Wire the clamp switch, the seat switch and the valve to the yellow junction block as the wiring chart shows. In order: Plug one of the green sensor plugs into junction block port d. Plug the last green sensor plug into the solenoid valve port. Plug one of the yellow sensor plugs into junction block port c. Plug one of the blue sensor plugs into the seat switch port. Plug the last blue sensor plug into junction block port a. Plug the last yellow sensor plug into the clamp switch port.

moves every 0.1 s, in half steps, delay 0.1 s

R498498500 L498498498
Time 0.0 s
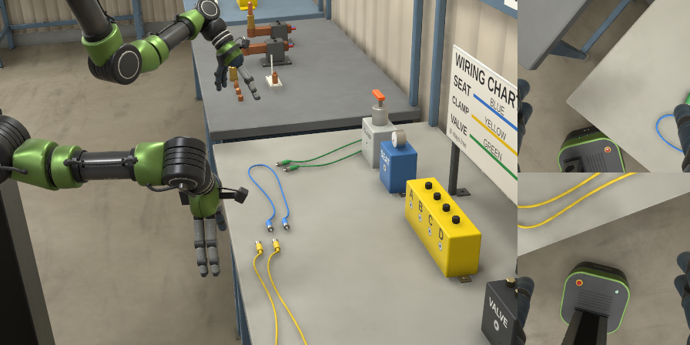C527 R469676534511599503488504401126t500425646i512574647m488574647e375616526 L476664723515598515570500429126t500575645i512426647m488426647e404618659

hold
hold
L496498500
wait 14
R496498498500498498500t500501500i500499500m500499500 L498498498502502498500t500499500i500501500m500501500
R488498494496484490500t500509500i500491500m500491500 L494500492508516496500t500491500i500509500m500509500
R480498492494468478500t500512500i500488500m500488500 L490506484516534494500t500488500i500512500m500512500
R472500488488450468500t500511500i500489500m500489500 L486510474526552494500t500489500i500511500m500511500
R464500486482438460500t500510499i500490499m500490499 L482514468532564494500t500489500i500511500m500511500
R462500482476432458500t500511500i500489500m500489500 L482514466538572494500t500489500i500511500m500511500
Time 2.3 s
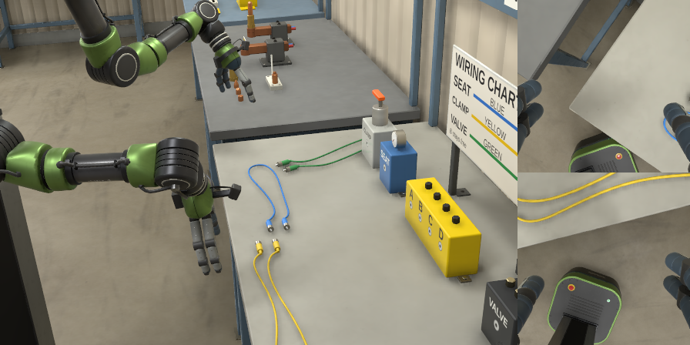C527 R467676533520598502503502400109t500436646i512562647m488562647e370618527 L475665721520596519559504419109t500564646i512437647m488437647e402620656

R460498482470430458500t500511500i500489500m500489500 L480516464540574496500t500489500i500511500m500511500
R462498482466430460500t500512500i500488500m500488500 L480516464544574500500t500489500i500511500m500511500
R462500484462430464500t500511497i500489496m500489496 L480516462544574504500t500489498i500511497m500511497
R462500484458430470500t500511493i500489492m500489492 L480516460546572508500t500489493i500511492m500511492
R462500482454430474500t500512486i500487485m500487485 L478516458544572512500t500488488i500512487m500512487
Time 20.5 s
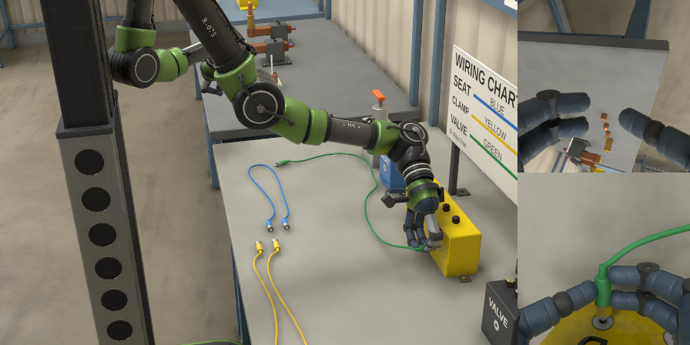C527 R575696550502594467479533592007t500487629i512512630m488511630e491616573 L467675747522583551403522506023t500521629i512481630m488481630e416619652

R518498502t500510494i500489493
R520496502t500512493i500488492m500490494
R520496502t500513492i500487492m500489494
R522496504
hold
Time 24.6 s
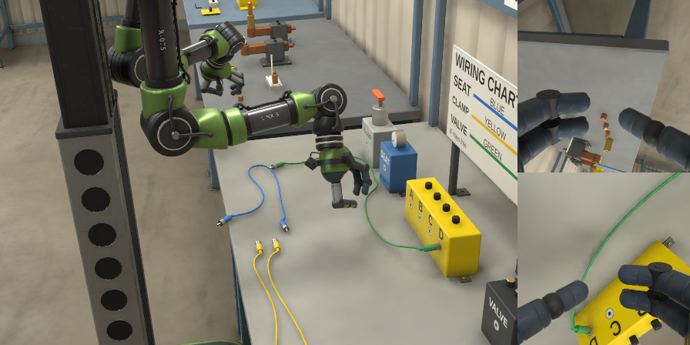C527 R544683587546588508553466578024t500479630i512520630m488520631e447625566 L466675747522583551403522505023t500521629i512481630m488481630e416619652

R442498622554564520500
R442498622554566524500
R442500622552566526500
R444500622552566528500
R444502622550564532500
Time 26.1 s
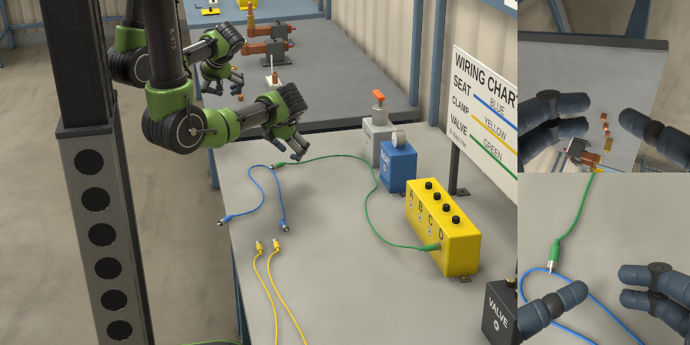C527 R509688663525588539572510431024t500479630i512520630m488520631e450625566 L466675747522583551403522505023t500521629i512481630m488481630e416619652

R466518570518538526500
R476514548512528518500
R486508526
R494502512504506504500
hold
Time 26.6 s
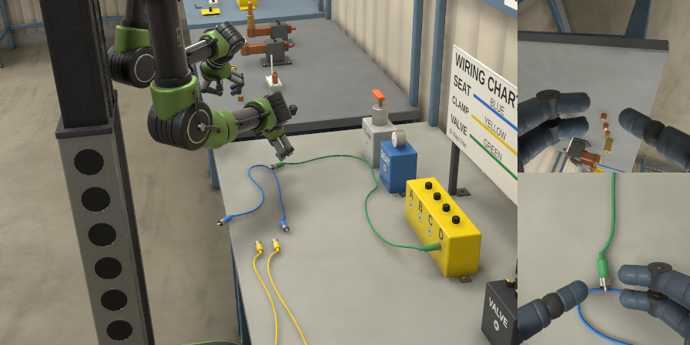C527 R503692677521588543549529418024t500479630i512520630m488520631e453625570 L466675747522583551403522505023t500521629i512481630m488481630e416619652

hold
R498500498
R498500498500500502500
R498506504490496504500
R500512508480494506500
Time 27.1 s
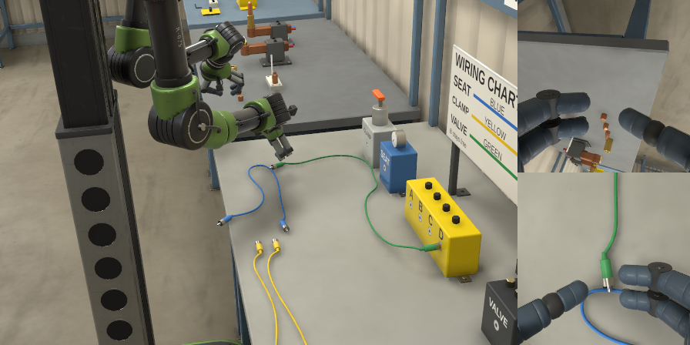C527 R503692677520588543548530418024t500479630i512520630m488520631e453625570 L466675747522583551403522505023t500521629i512481630m488481630e416619652

R502518514470490510500
R502524516464488512500
R502526518462488514500
R500528516460488514500
R502530514464490514500
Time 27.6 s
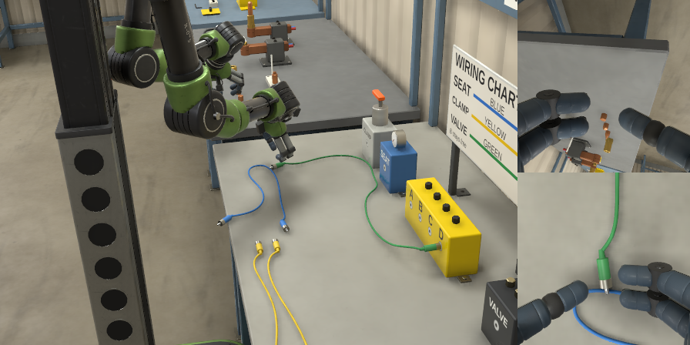C527 R503697680511596524552515416024t500479630i512520630m488520631e460624580 L466675747522583551403522505023t500521629i512481630m488481630e416619652

R500532512466490514500
R500536508472492512500
R498538504478494510500
R498536500486498506500
R498530498490500504500
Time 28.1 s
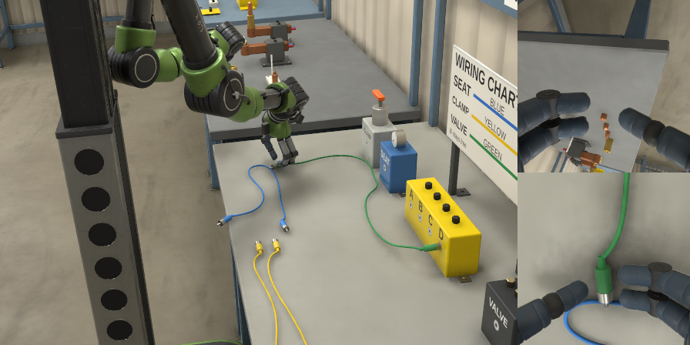C527 R503705682501600503557502418024t500479630i512520630m488520631e469619596 L466675748522583551403522505023t500521629i512481630m488481630e416619652

R498518498
hold
hold
Rt500504500i500496500m500496500
Rt500505500i500495500m500495500
Rt500505500i500495500m500495500
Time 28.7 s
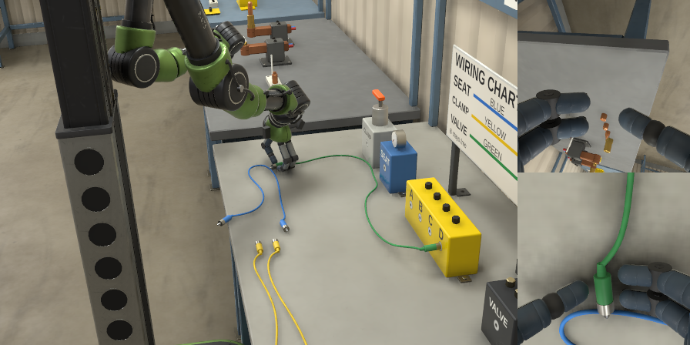C527 R503708682500600500556500417023t500479629i512519630m488519630e471617600 L466675748522583551403522505023t500521629i512481630m488481630e416619652

Rt500505500i500495500m500495500
Rt500505500i500495500m500495500
Rt500505500i500495500m500495500
Rt500501500i500499500m500499500
Rt500506496i500496497m500496497
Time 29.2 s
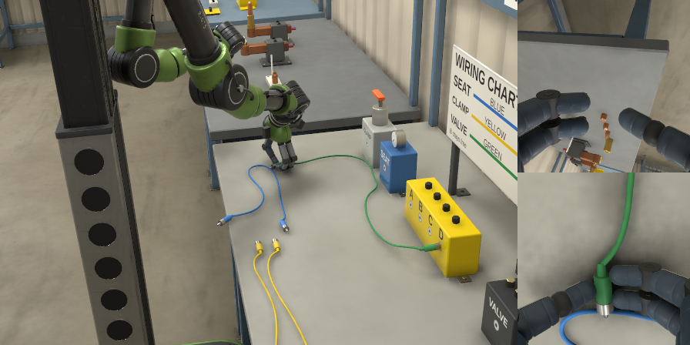C527 R503708682500600500556500417010t500486630i512513631m488513631e471617600 L466675748522583551403522505023t500521629i512481630m488481630e416619652

Rt500512491i500491494m500491494
Rt500515489i500488493m500488493
hold
Rt500513492
Rt500511494m500490495
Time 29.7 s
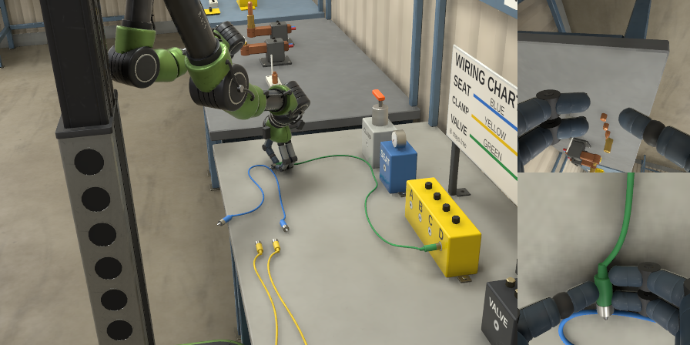C527 R503708682500600500556500417007t500488627i512513630m488512630e471617600 L467675748522583551403522505023t500521629i512481630m488481630e416619652

R500488498502498500500t500508496i500491496m500492496
R502468494504498498500
R506450478512490492500
R514440456526482482500
R520440436536474474500t500510495i500491495m500491496
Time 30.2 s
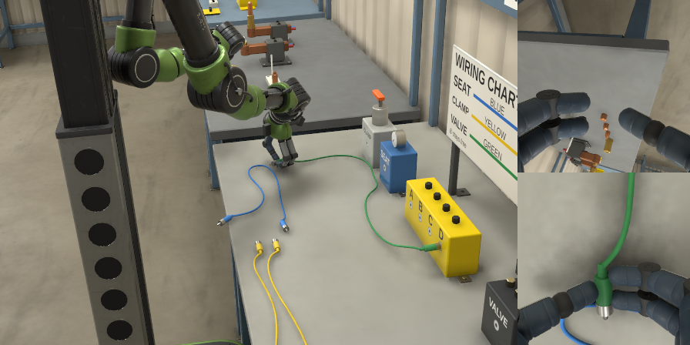C527 R503704681501600502558501418008t500487628i512512630m488512630e470618597 L467675748522584550403522505023t500521629i512481630m488481630e416619652

R524444426542470468500t500511494i500490494m500490495
R522452430540470468500t500513492i500488493m500489494
R520460438534474468500m500488493
R516472456526480476500
R510484474516488484500
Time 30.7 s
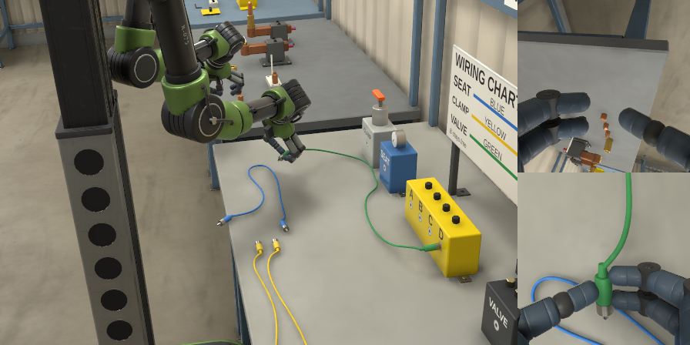C527 R508693668517594530573508433007t500488628i512512630m488512630e458624575 L466675747522583551403522506023t500521629i512481630m488481630e416619652

Rt500511493m500490494
Rt500508496i500491495m500492496
hold
hold
B500499500
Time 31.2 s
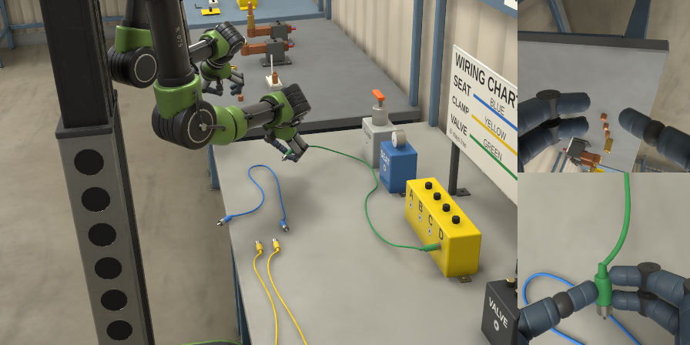C527 R510691666522590538577507437008t500487628i512512630m488512630e455625571 L466675747522583551403522505023t500521629i512481630m488481630e416619652

B500492500
B500478500
B499462501
B499450501
B499442500
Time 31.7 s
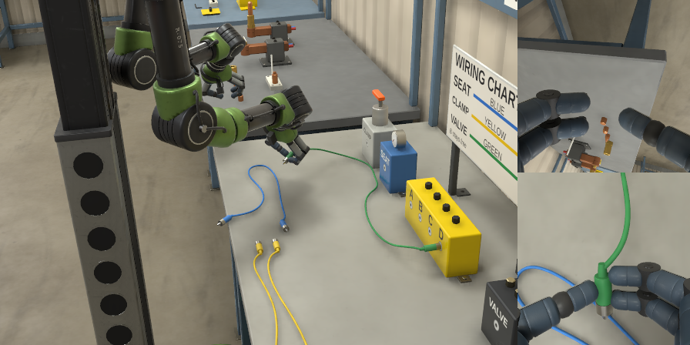C527 R511691659522590537577507437008t500487628i512512630m488512630e455625563 L467676741522584550403522505023t500521629i512481630m488481630e416619644

B499440500
R498498500 B499444501
B500454501
R498500512498500500500 B500468500
B500484500
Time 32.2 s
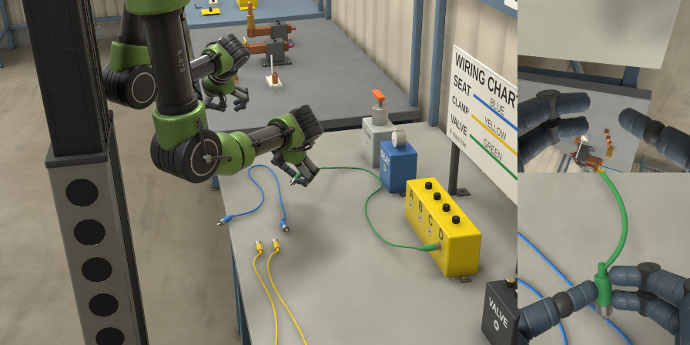C527 R514691628522590538578508437008t500487628i512512630m488512630e459625535 L471674710522583551403522505023t500521629i512481630m488481630e420619616

hold
hold
hold
hold
R498498492
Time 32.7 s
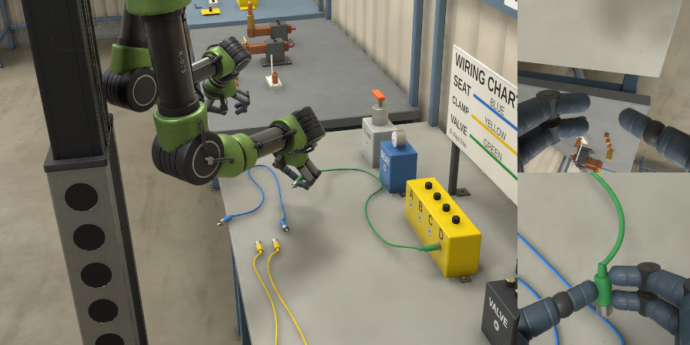C527 R515691627522590537578507437008t500487628i512512630m488512630e460625531 L471675708522584550403522505023t500521629i512481630m488481630e421619612

hold
hold
hold
hold
R510496468494488490500
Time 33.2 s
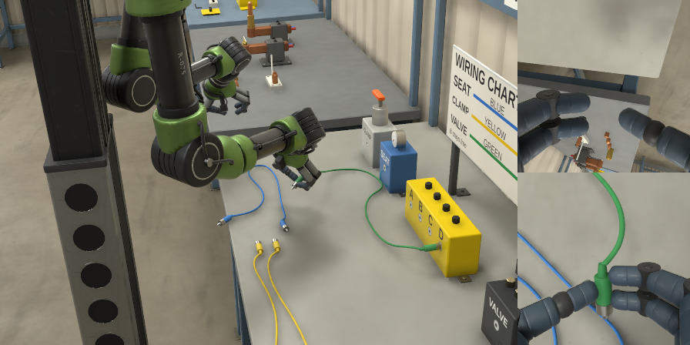C527 R515691625522590537578507437008t500487628i512512630m488512630e460625531 L471675707522583551403522505023t500521629i512481630m488481630e421619612

R524492430490476480500
R540490388482460470500
R548488364478452464500i500490494m500491495
R554488352472448462500t500510494i500489493m500490494
R556488348468446462500t500512493i500488492m500489493
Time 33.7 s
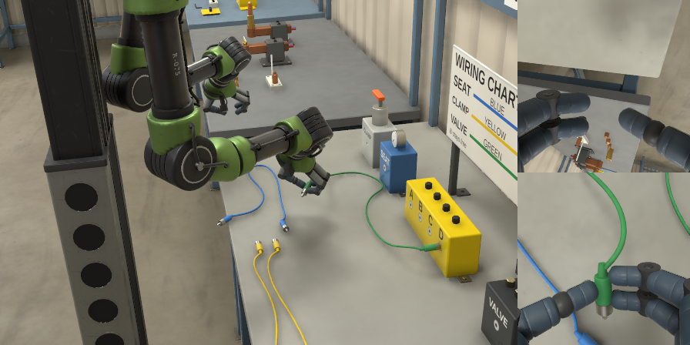C527 R520690611528589535588491453008t500487628i512512630m488512630e456625527 L471675707522583551403522505023t500521629i512481630m488481630e421619612

R558490348464446464500t500513493i500487492
R558492348460446466500
R558494346454446468500
R558496346452446470500
R558496346448446474500
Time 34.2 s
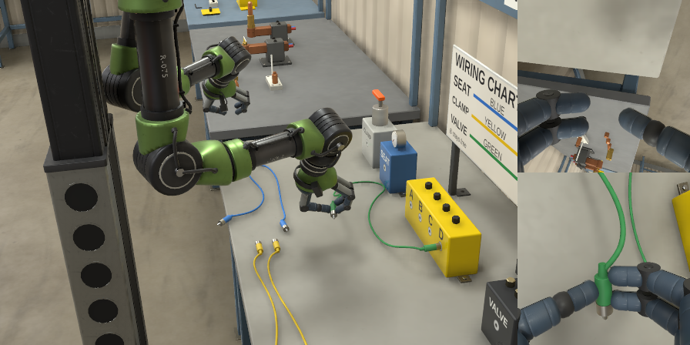C527 R533688580539588527592461494007t500488628i512512630m488512630e451625525 L471675707522583551403522505023t500521629i512481630m488481630e421619612

R558498346446446478500
R558498346444446480500
R558500346444446484500
R558500346444446488500
R558502346444446492500
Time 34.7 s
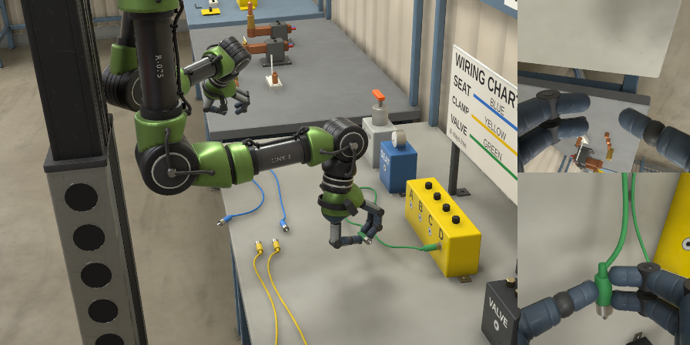C527 R545688548545588512577454544007t500488628i512512630m488512630e451625526 L471675707522583551403522505023t500521629i512481630m488481630e421619612

R560502346444446498500
R560504348444446506500
R562506348444446514500
R562508348444446522500
R564512350446444530500
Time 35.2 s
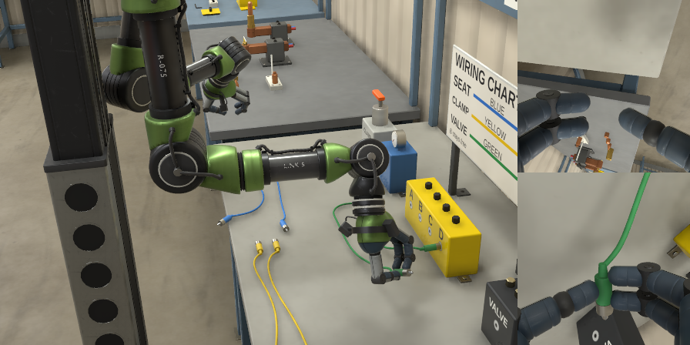C527 R558689516543590496551479583007t500488628i512512630m488512630e457625527 L471675707522583551403522505023t500521629i512481630m488481630e421619612

R566514356450442536500
R566516376456444542500
R566518402462446546500
R560518440470454546500
R554518470476460544500
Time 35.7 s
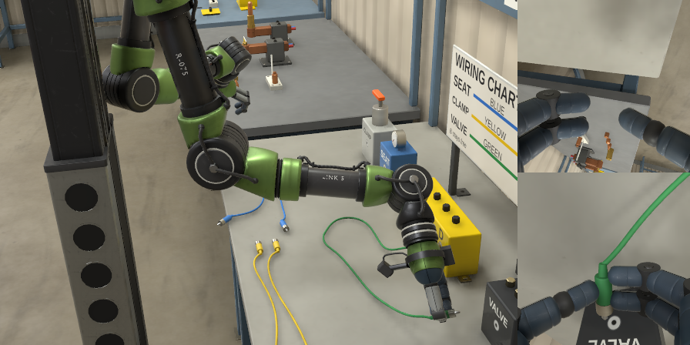C527 R571692489524595480514517597007t500488628i512512630m488512630e476623525 L471675707522583551403522505023t500521629i512481630m488481630e421619612

R544516492484470536500
R532512502490478528500
R518506504496488516500t500510494i500489493m500490494
R508502502498494508500t500507497i500491495m500492496
hold
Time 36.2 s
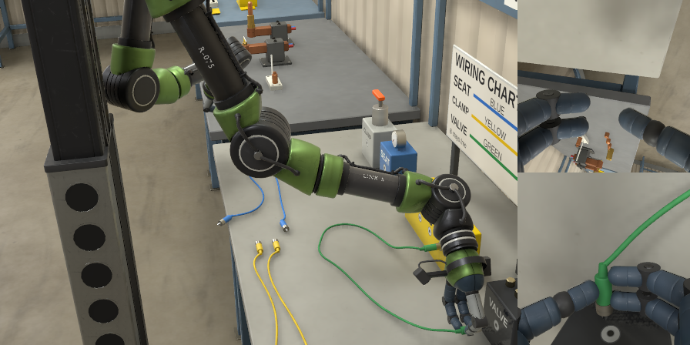C527 R580696485505596472488529595007t500488628i512512630m488512630e494617524 L471675707522583551403522505023t500521629i512481630m488481630e421619612

Rt500508496
Rm500493496
R498498502
R502498502500498502500
R508496504498494506500
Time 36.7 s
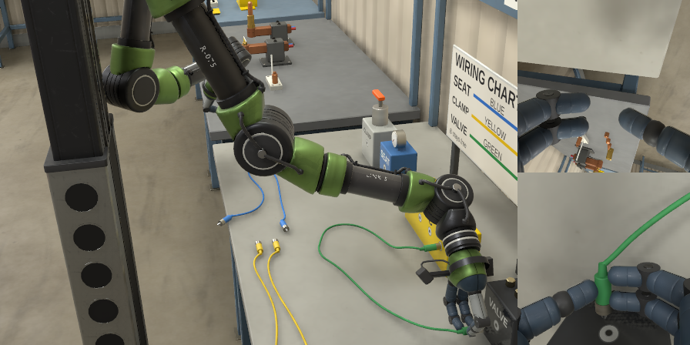C527 R580696485504596472486529595007t500487629i512512630m488511629e495617524 L471675707522583551403522505023t500521629i512481630m488481630e421619612

R514496506498492508500
R520496506500492506500
R520498506
R520498504
R518498502
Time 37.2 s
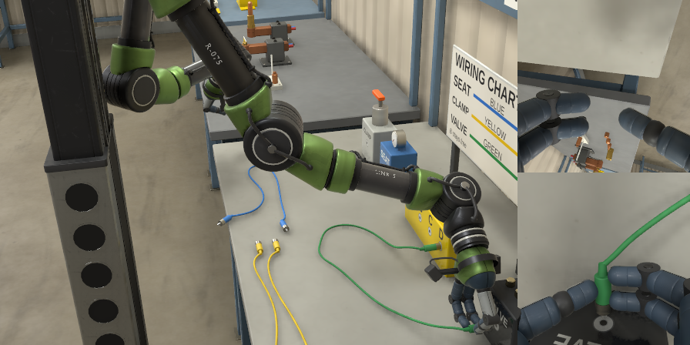C527 R583696486501596471481528594007t500487629i512512630m488511629e499615524 L471675707522583551403522505023t500521629i512481630m488481630e421619612

R516498502
R516498502
R520496504t500511493i500490494
R520496504t500512492i500489493m500492496
R522496504t500514490i500487492m500491495
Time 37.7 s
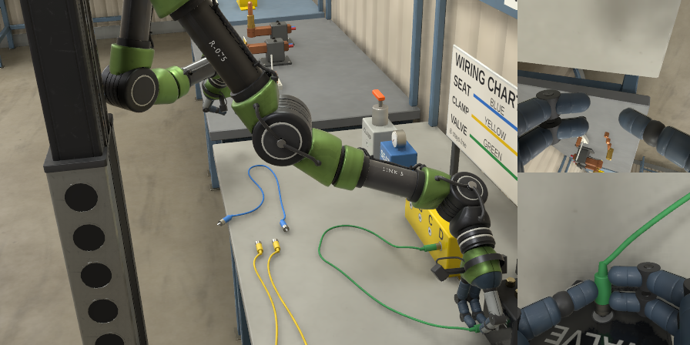C527 R586696486501596471481528594007t500487629i512512630m488511629e503612524 L471675707522583551403522505023t500521629i512481630m488481630e421619612

R522496502t500513491
hold
hold
hold
hold
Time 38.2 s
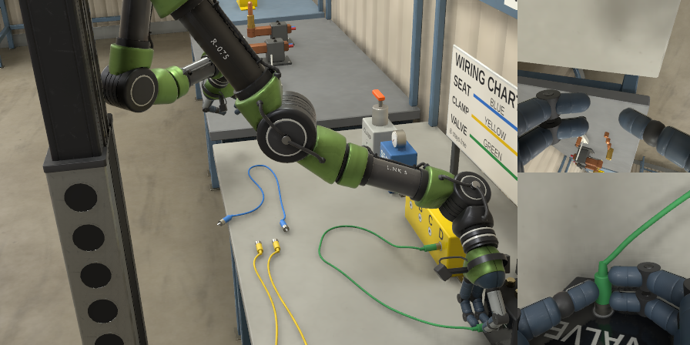C527 R587696486501596472481528594007t500488628i512512630m488511629e506611524 L471675707522583551403522505023t500521629i512481630m488481630e421619612

R506498502
R498498502
R494498502
R490498500
R490498500
hold
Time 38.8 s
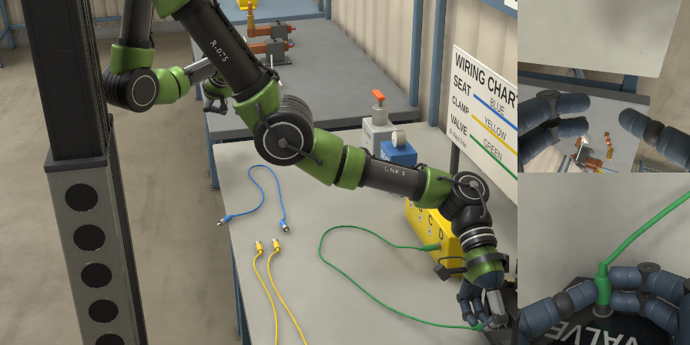C527 R587696486502596472481528594007t500488628i512512630m488511629e503612524 L471675707522583551403522505023t500521629i512481630m488481630e421619612

hold
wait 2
R494500502t500510494i500490494m500493496
R496498502t500503498i500496498m500497499
R498498502t500499500i500501500m500501500
Rt500498500i500502500m500502500
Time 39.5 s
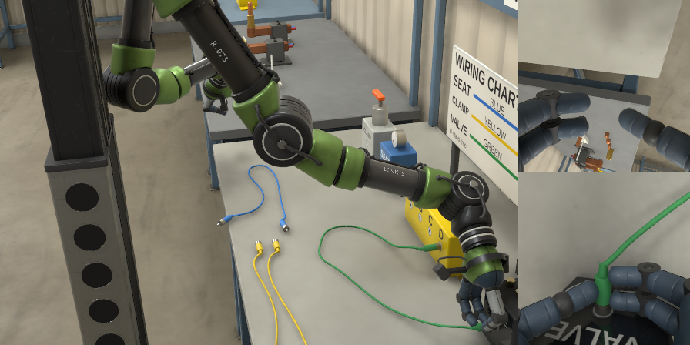C527 R587696486502596472481528594007t500487628i512512630m488511629e503613524 L471675707522583551403522505023t500521629i512481630m488481630e421619612

R498498502t500497500i500504500m500504500
R496494502t500496500i500504500m500504500
R490476506500500498500t500494500i500505500m500507500
R476458508500498494500i500504501m500505501
R448450504504496482500t500497501m500504501
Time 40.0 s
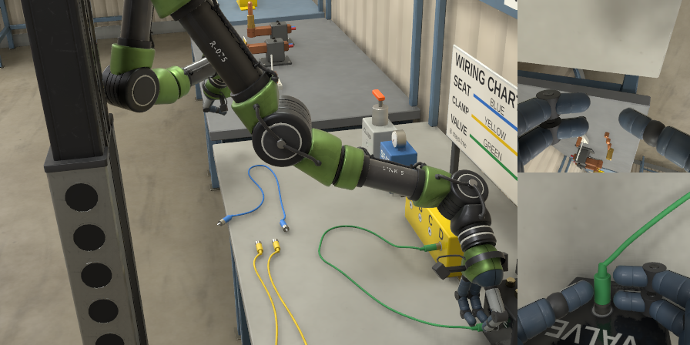C527 R586695487502596471481528594017t500482629i512517630m488516630e502613524 L471675707522583551403522505023t500521629i512481630m488481630e421619612

R422450496506492470500
R396458504510484460500i500501500
R378466532510470458500
R368474566508456460500
R370480594502446466500
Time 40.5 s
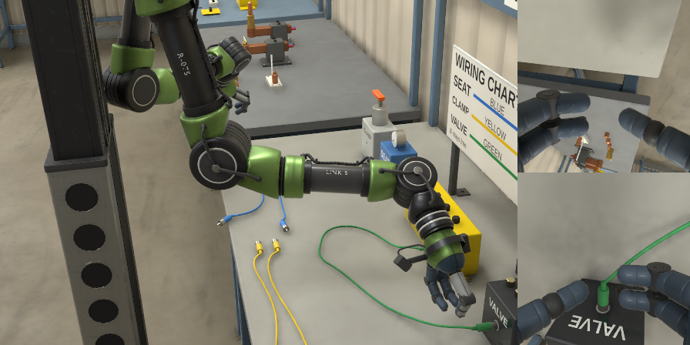C527 R572686488523595477479527594023t500479630i512519631m488519631e470624526 L471675707522583551403522505023t500521629i512481630m488481630e421619612

R376486610498442474500
R380490618496440482500
R382494618494440490500
R382496618494442496500
R384498618494442500500
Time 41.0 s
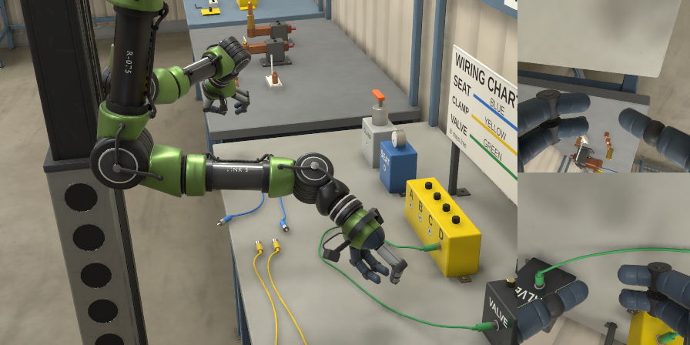C527 R546683510545589491449534579024t500479630i512520631m488519631e428621527 L471675707522583551403522505023t500521629i512481630m488481630e421619612

R384500618494442502500
R386504616496440502500
R388506612498442502500
R394508606502444502500
R400512600502448504500
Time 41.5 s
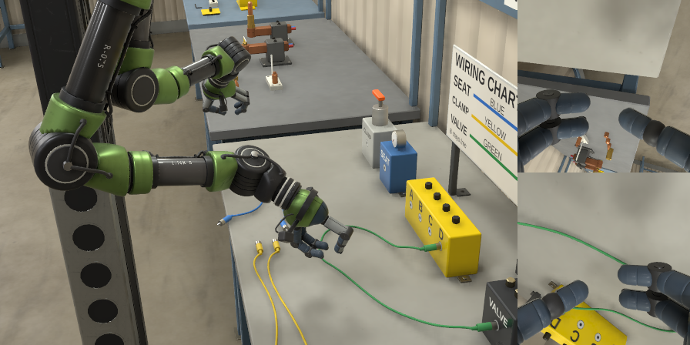C527 R523682534545589505422537551024t500479630i512520631m488519631e411610505 L471675707522583551403522505023t500521629i512481630m488481630e421619612

R408514594504450504500
R410520594504450506500
R408526596506450506500
R408530596506450508500
R412532590506452508500
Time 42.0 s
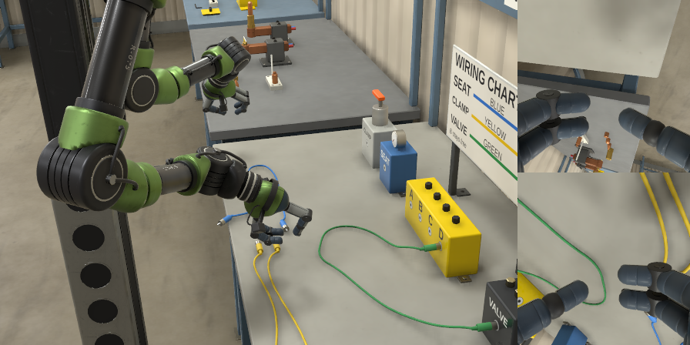C527 R503685555539590522408534521024t500479630i512520631m488519631e432605476 L471675707522583551403522505023t500521629i512481630m488481630e421619612

R422530580506458506500
R434524566506464504500
R450518548504474504500
R470510526
R486504512502494502500
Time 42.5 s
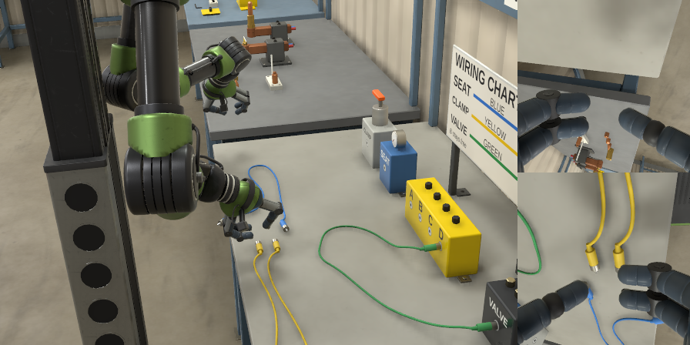C527 R488691570527590535405531495024t500479630i512520631m488519631e458608473 L471675707522583551403522505023t500521629i512481630m488481630e421619612

hold
hold
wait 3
R500500502
hold
hold
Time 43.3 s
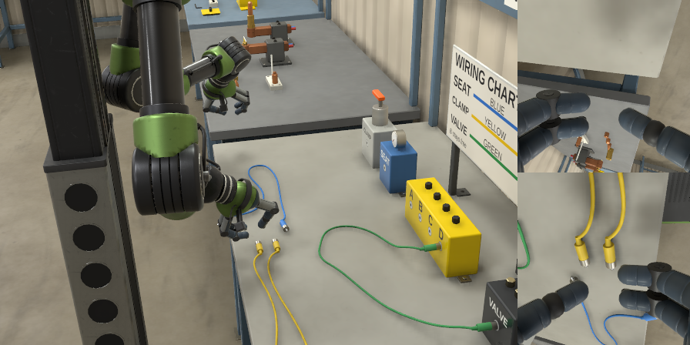C527 R486691572526590536405530493024t500479630i512520631m488519631e460608474 L471675707522583551403522505023t500521629i512481630m488481630e421619612

hold
R502510506490500508500
R506520510478500516500
R510528516468502522500
R510532518464500526500
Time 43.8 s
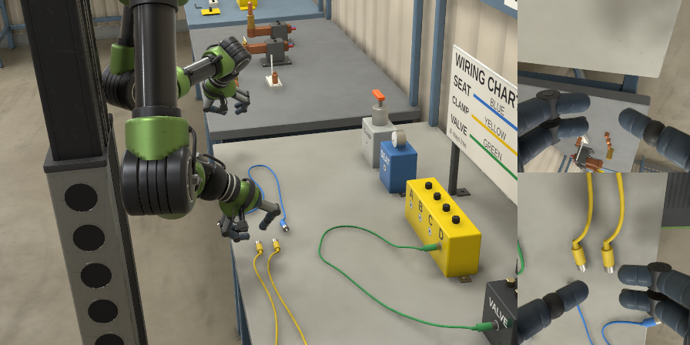C527 R487694573521593530403525491024t500479630i512520631m488519631e456609476 L471675707522583551403522505023t500521629i512481630m488481630e421619612

R510536518464500526500
R508540516466500526500
R506544512470500520500
R504548508476502516500
R502544504484500512500
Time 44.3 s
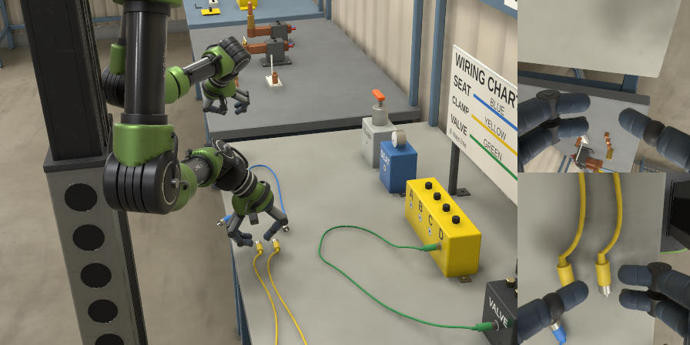C527 R488702575505600507401505488024t500479630i512520631m488519631e447617491 L471675707522583551403522505023t500521629i512481630m488481630e421619612

R502536500490500508500
R500522500494500504500
R500510500
hold
Rt500504500i500496500m500496500
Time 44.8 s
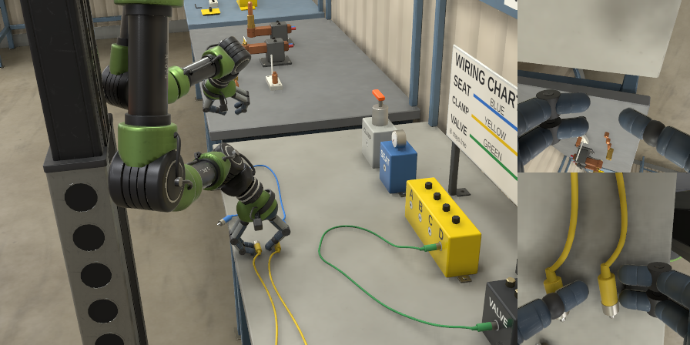C527 R489708576500600500401500488023t500479629i512520631m488519631e447619498 L471675707522583551403522505023t500521629i512481630m488481630e421619612

Rt500505500i500495500m500495500
Rt500505500i500495500m500495500
Rt500505500i500495500m500495500
Rt500505500i500495500m500495500
Rt500505500i500495500m500495500
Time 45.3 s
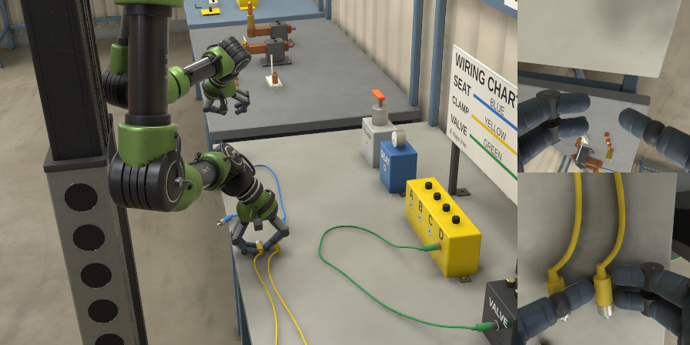C527 R489708576500600500401500488012t500485629i512514631m488514631e447619498 L471675707522583551403522505023t500521629i512481630m488481630e421619612

Rt500501500i500499500m500499500
Rt500506496i500496497m500496497
Rt500512491i500492494m500491494
Rt500515489i500488493m500488493
Ri500489494
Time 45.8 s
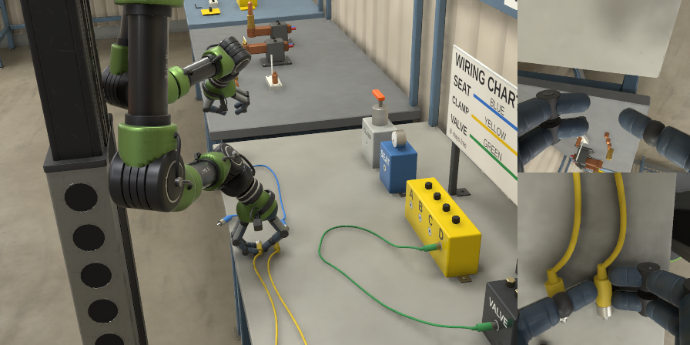C527 R489708576500600500401500488008t500487628i512512630m488512630e447619497 L471675707522583551403522505023t500521629i512481630m488481630e421619612

Rt500513492
Ri500488494
hold
R500490500
R504470500502504498500
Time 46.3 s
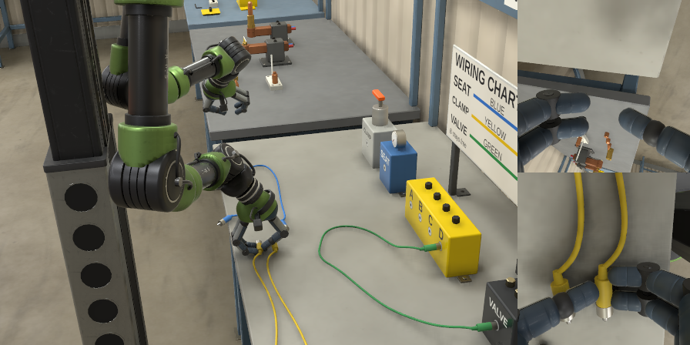C527 R489708576500600500401500488007t500488627i512512630m488512630e447619498 L471675707522583551403522505023t500521629i512481630m488481630e421619612

R516450496510512492500t500510495i500491495m500491495
R536438490522526482500t500508496i500492496m500492496
R558436484534540472500
R580438480542552466500t500509495i500491495
R598444480544560466500t500511494i500490494m500491495
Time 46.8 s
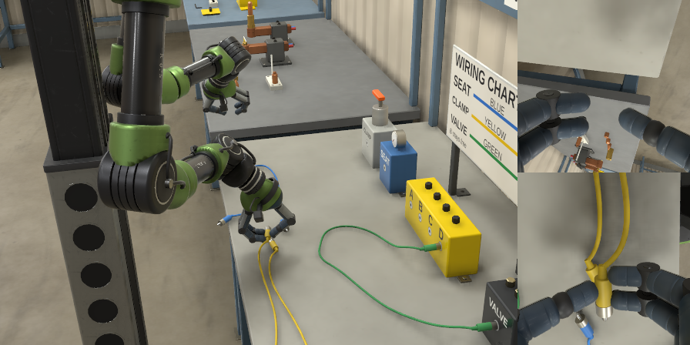C527 R495698574511599512401511505007t500487628i512512630m488512630e444617493 L471675707522583551403522505023t500521629i512481630m488481630e421619612

R614450478542568468500t500512493i500489494m500489494
R630458476536574476500t500513492i500488493
R642470476530578486500
R652484476526580498500
R658494476524582506500
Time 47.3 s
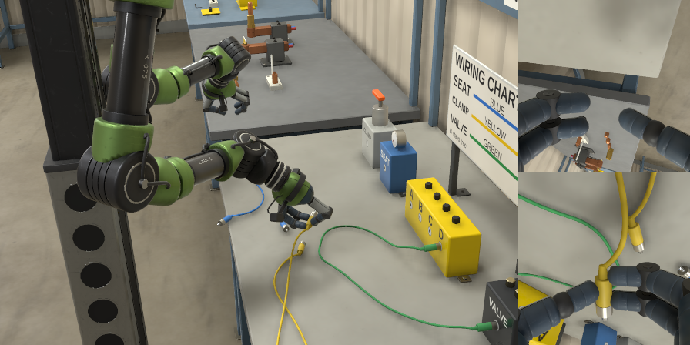C527 R521688570538589525419519555007t500488628i512512630m488511630e436618498 L471675707522583551403522505023t500521629i512481630m488481630e421619612

R656504476520580516500
R650512476516578530500
R640518480510570544500
R626522486506560554500
R606524492502548556500
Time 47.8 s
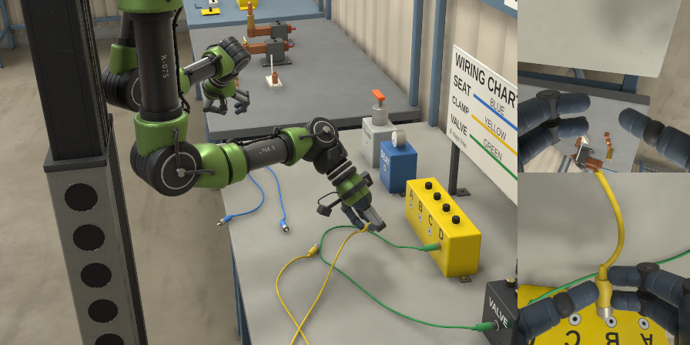C527 R552691565533593516459499591006t500488628i512512630m488511630e451625524 L471675707522583551403522505023t500521629i512481630m488481630e421619612

R584522498498536554500
R564520502496526546500
R548514504496520538500
R530510502496512526500
R516504502498508516500
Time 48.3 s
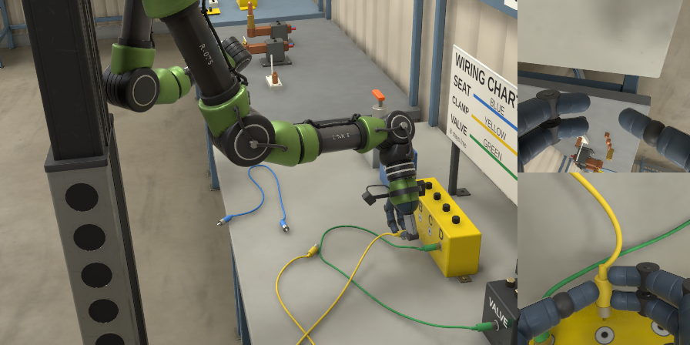C527 R567696565503599511483490598006t500488628i512512630m488511630e484620540 L471675707522583551403522505023t500521629i512481630m488481630e421619612

Rt500511494
Rt500508497i500491495m500492496
hold
Rt500508496
Rt500509495
